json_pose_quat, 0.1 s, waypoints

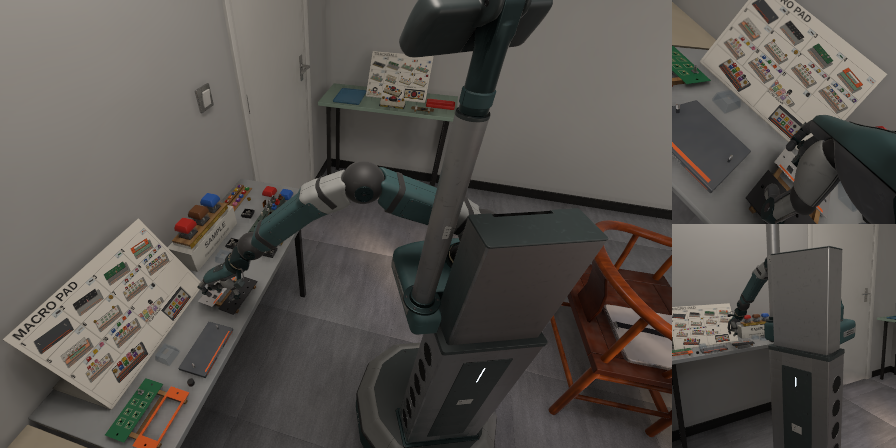R 121 717 831, -11 5 -99, 27 96 2, 37, tips 16 11 112, 15 83 114, 6 44 74. Base. Camera -558 437 1691, 75 -8 -65, -10 -100 1
{"arm": {"position": [0.121, 0.717, 0.831], "rotation": [0.058, -0.134, -0.989, -0.016], "gripper": 0.037, "thumb": [0.016, 0.011, 0.112], "index": [0.015, 0.083, 0.114], "middle": [0.006, 0.044, 0.074]}, "base": [0.000, 0.000, 0.000]}

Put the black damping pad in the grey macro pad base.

{"arm": {"rotation": [0.057, -0.135, -0.989, -0.017]}, "base": [-0.043, 0.002, -0.119]}
